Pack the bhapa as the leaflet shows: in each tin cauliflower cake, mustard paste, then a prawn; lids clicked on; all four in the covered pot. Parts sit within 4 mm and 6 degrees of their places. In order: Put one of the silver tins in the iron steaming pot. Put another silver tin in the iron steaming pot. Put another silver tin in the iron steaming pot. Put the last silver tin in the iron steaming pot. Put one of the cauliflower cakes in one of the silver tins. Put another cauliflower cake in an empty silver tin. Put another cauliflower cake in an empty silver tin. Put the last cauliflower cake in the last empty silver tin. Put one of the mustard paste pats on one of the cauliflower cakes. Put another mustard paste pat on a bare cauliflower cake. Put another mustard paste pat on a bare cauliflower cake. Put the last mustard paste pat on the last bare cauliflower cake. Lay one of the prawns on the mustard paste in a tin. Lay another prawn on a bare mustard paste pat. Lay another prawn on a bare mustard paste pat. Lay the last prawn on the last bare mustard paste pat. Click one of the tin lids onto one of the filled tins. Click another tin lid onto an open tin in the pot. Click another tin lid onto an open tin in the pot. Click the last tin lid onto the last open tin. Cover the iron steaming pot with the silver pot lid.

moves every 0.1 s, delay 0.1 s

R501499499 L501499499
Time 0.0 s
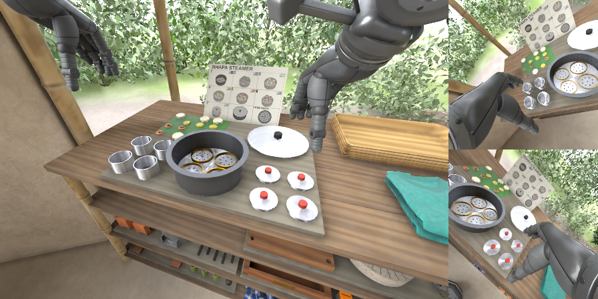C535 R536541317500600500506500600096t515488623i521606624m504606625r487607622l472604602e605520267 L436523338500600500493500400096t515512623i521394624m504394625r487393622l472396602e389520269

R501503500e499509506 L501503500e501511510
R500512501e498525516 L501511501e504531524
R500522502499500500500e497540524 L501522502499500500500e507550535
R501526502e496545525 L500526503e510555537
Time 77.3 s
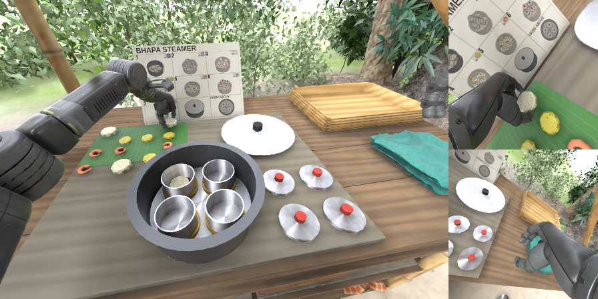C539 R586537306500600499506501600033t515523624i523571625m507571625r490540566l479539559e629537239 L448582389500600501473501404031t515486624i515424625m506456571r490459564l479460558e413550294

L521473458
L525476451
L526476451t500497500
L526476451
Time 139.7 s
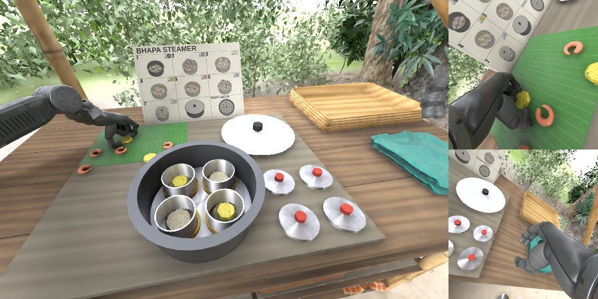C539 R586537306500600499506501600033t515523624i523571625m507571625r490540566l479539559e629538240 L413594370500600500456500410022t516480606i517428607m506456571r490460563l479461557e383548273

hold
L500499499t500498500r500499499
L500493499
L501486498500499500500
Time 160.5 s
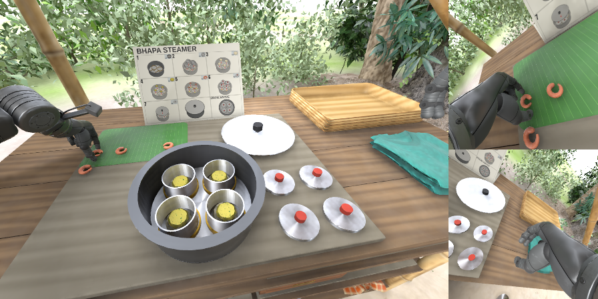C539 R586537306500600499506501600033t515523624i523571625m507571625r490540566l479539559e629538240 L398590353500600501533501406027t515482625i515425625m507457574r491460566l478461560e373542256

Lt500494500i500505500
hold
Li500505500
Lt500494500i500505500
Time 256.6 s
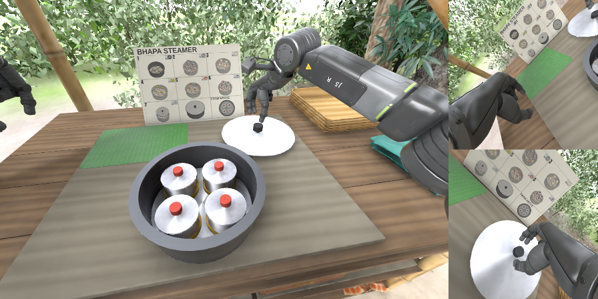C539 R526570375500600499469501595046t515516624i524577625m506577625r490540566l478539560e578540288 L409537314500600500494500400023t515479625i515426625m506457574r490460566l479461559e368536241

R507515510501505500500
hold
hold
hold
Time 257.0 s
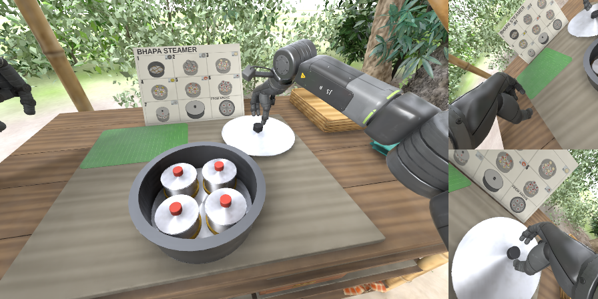C539 R529575379500600500476500597046t515516624i524577625m506577625r490540566l478539560e575542290 L409537314500600500494500400023t515479625i515426625m506457574r490460566l479461559e368536241

hold
hold
R501511500
R501522500
R502526500
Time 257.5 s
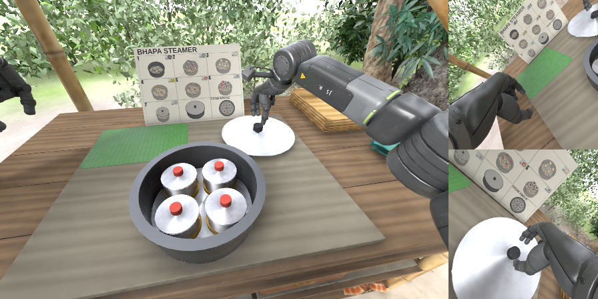C539 R529576380500600500475500597046t515516624i524577625m506577625r490540566l478539560e576543290 L409537314500600500494500400023t515479625i515426625m506457574r490460566l479461559e368536241

R501518499
R501510498
R501503498
hold
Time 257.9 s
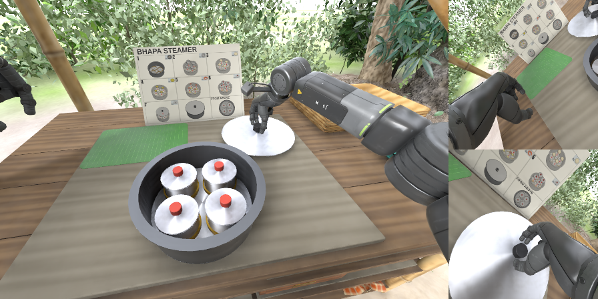C539 R529584380500600500475500597046t515516624i524577625m506577625r490540566l478539560e577547290 L409537314500600500494500400023t515479625i515426625m506457574r490460566l479461559e368536241

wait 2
Rt500505500i500495500m500496500
hold
Rt500505500i500495500m500495500
Rt500504500i500495500m500496500
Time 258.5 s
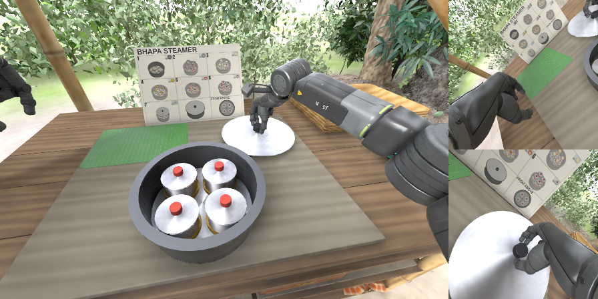C539 R529585380500600500475500597038t515521624i524573625m506573625r490540566l478539560e577547290 L409537314500600500494500400023t515479625i515426625m506457574r490460566l479461559e368536241

Rt500503500i500495500m500496500
Rt500500501i500495500m500496500
Rt500498500i500495500m500496500
Ri500499500m500496500
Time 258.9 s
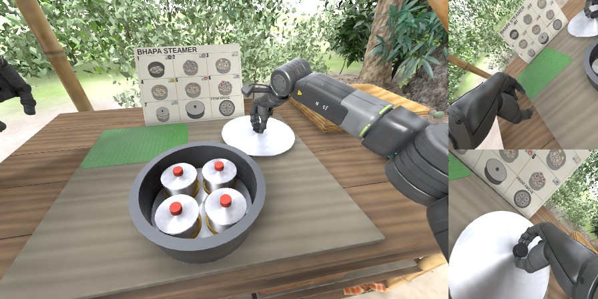C539 R529584380500600500475500597031t515522625i524568626m506568625r490540566l478539560e577547290 L409537314500600500494500400023t515479625i515426625m506457574r490460566l479461559e368536241

Rm500496500
Rm500495500
Rt501509499i499494499m500498499r500500499
Rt502521495i499488497m500492496r500500497l501500498
Rt502526493i498486496m500490495
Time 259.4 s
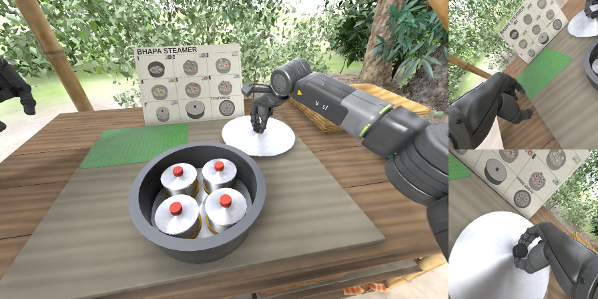C539 R529584380500600500475500597027t515523624i524566626m506564625r490540565l479539559e577547290 L409537314500600500494500400023t515479625i515426625m506457574r490460566l479461559e368536241

Rr500500497l501500497
Rt502525493i498486496m499489496r500500497
Rr500500497l501500498
Rr500500497l500500498
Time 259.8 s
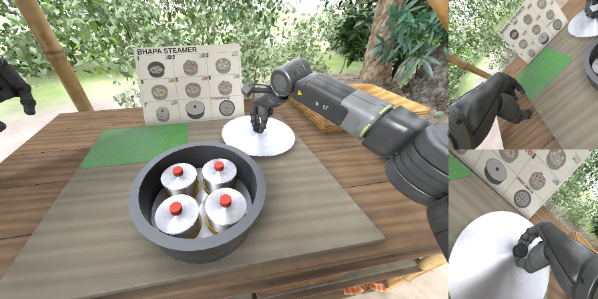C539 R529585380500600500475500597026t515524624i524565626m505564625r490540561l479539556e577547290 L409537314500600500494500400023t515479625i515426625m506457574r490460566l479461559e368536241

Rr500500497l500500498
hold
R501496499r500501498l500501498
R501484499
R500470497
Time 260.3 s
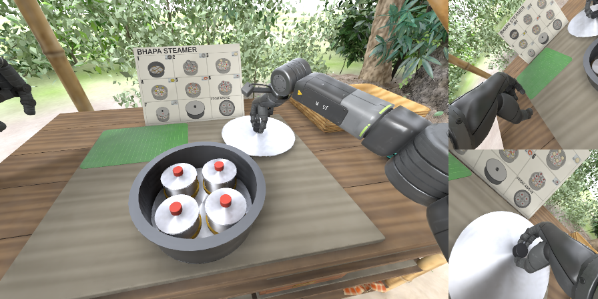C539 R529584380500600500475500597026t515524624i524565626m505563625r491541558l479540553e577547290 L409537314500600500494500400023t515479625i515426625m506457574r490460566l479461559e368536241

R496456490t503528491i497484495m500488495r499501498l500501498
R491452482t503532489i497483494m500487494
R486452473t504535487i497481493m500485493r499501499l500501499
R482456466r500502499
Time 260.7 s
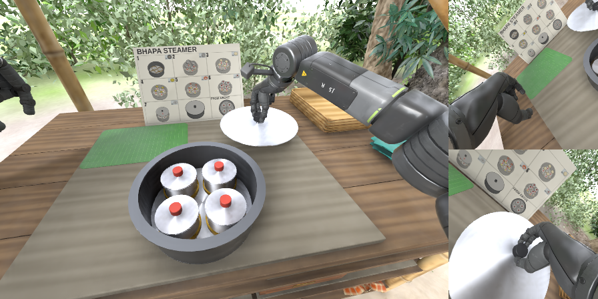C539 R527571377500600500475500597026t515524624i524565626m505563625r490542556l478541551e577540289 L409537313500600500494500400023t515479625i515426625m506457574r490460566l479461559e368536241

R478465458
R474475453
R472487450
R472494449
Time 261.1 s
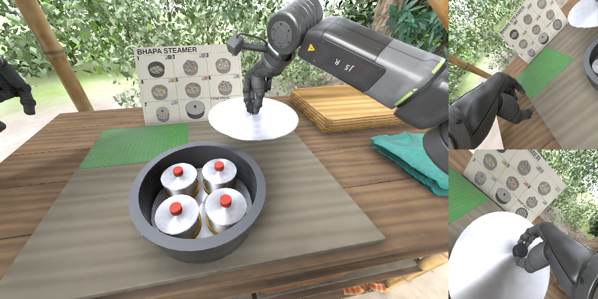C539 R517556359500600501475499597025t515524624i524565626m506563625r490543556l478542551e581531285 L409537314500600500494500400023t515479625i515426625m506457574r490460566l479461559e368536241

R471498447
R471498447
R471498447
R471498447e491486497
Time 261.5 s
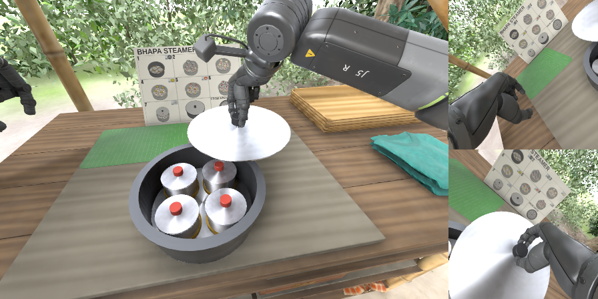C539 R507556341500600501476499597025t515524624i524565626m506563625r490543556l478542551e583528283 L409537314500600500494500400023t515479625i515426625m506457574r490460566l479461559e368536241

R471498447e489485497
R472499449e484485498
R473498451
R476498456
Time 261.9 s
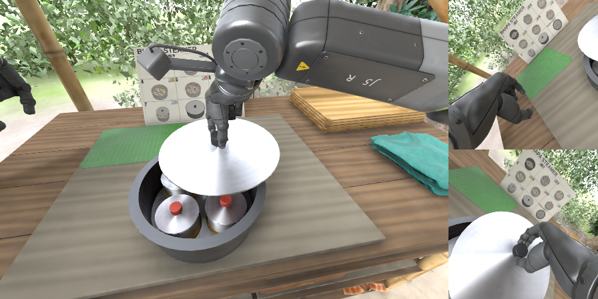C539 R494556318500600501476499597025t515524624i524565626m506563625r490543556l478542551e577521282 L409537314500600500494500400023t515479625i515426625m506457574r490460566l479461559e368536241

R482498466
R489498478
R496498489
R499498495i497480493m500486494
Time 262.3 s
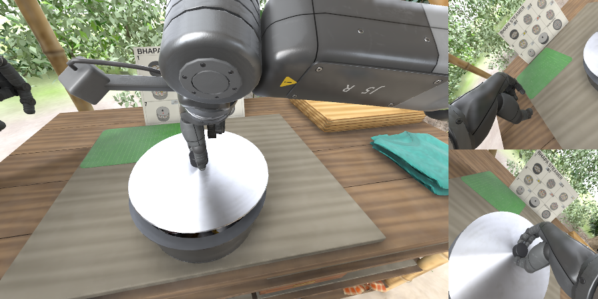C539 R487556306500600500476500597025t515524624i524565626m506563625r490543556l478542551e573518281 L409537314500600500494500400023t515479625i515426625m506457574r490460566l479461559e369536242

hold
hold
hold
R500505500
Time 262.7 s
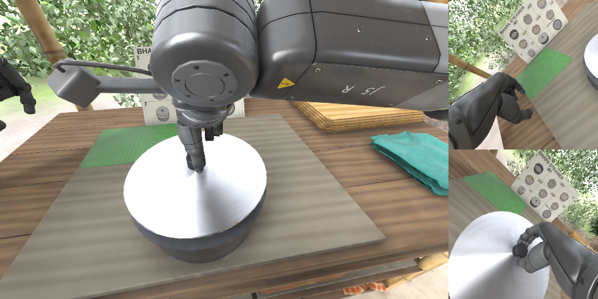C539 R487556306500600500475500597025t515524624i525565626m506564625r490543556l478542551e572518281 L409537314500600500494500400023t515479625i515426625m506457574r490460566l479461559e368536241

R499512501
R499514500
R501511499
R501508499
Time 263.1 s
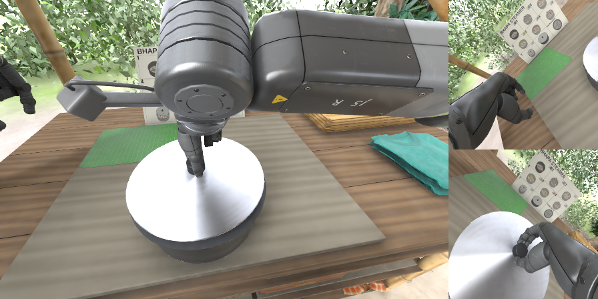C539 R486560306500600500475500597025t515524624i525565626m506564625r490543556l478542551e572520283 L409537314500600500494500400023t515479625i515426625m506457574r490460566l479461559e368536241

R501507499
R501504499
hold
hold
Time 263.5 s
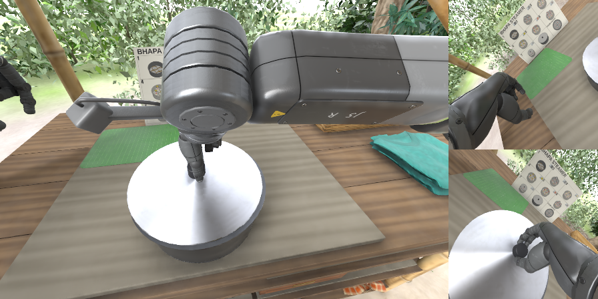C539 R486562307499600501475499597025t515524624i525564626m506563625r490543556l478542551e572521283 L409537314500600500494500400023t515479625i515426625m506457574r490460566l479461559e368536242

R501494499
R501486499
R501480499
R501480498
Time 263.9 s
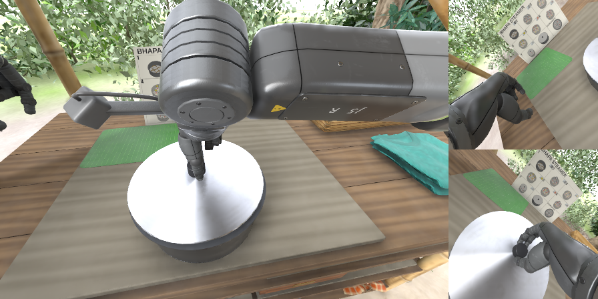C539 R486559306500600500475500597025t515524624i525564626m506564625r490543556l478542551e572519282 L409537314500600500494500400023t515479625i515426625m506457574r490460566l479461559e368536241

R501487498t505535486i495480492
hold
R501497499
hold
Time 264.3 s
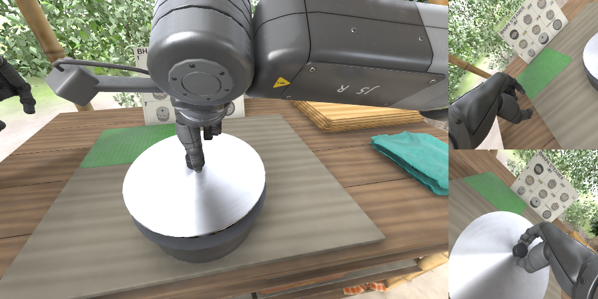C539 R486556306500600500475500597025t515524624i523565626m506564625r490543556l478542551e572518282 L409537314500600500493500400023t515479625i515426625m506457574r490460566l479461559e368536242

hold
hold
hold
R503505498
R504512498
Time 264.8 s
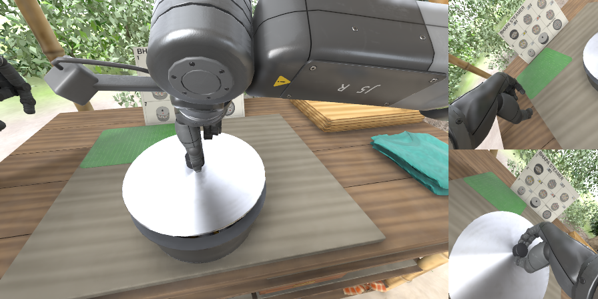C539 R486555306500600500475500597025t516524624i523566626m506564625r490543556l478542551e572518282 L409537314500600500494500400023t515479625i515426625m506457574r490460566l479461559e368536241

R504515498
R502511499
R501508499
R500506498
